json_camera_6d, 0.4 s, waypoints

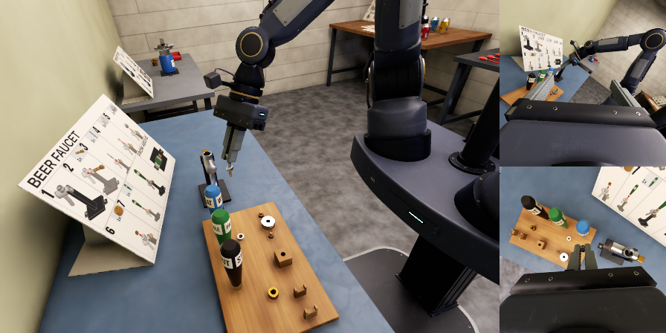R -45 -25 576, -26 93 26, -73 -37 58, 8. L 253 -16 209, -59 -38 71, 67 -73 17, 110. Base. Camera 1320, -7 -80 -59
{"right": {"position": [-0.045, -0.025, 0.576], "rotation": [-0.635, 0.042, -0.771, -0.728, -0.365, 0.580], "gripper": 0.008}, "left": {"position": [0.253, -0.016, 0.209], "rotation": [-0.449, -0.571, -0.687, 0.668, -0.725, 0.166], "gripper": 0.110}, "base": [0.000, 0.000, 0.000]}

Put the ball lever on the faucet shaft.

{"right": {"position": [-0.109, -0.097, 0.624], "rotation": [-0.627, 0.043, -0.778, -0.735, -0.364, 0.572], "gripper": 0.000}, "left": {"position": [0.253, -0.017, 0.209], "rotation": [-0.449, -0.572, -0.687, 0.669, -0.725, 0.167], "gripper": 0.110}, "base": [0.000, 0.000, 0.000]}
